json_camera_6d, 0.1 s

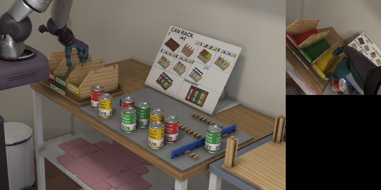R -280 -132 2000, 2 88 47, 50 -42 76, 71, tips 15 5 125, 23 91 126, 6 92 125, -10 40 66, -21 39 60. Base. Camera 1662, 4 -92 -39
{"arm": {"position": [-0.280, -0.132, 2.000], "rotation": [-0.865, -0.225, 0.449, 0.502, -0.415, 0.759], "gripper": 0.071, "thumb": [0.015, 0.005, 0.125], "index": [0.023, 0.091, 0.126], "middle": [0.006, 0.092, 0.125], "ring": [-0.010, 0.040, 0.066], "little": [-0.021, 0.039, 0.060]}, "base": [0.000, 0.000, 0.000]}

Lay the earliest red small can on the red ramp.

{"arm": {"position": [-0.256, -0.123, 1.979], "rotation": [-0.976, -0.111, 0.189, 0.219, -0.446, 0.868], "gripper": 0.066, "thumb": [0.015, 0.008, 0.125], "index": [0.023, 0.088, 0.126], "middle": [0.006, 0.087, 0.125], "ring": [-0.010, 0.041, 0.066], "little": [-0.021, 0.039, 0.060]}, "base": [0.000, 0.000, 0.000]}
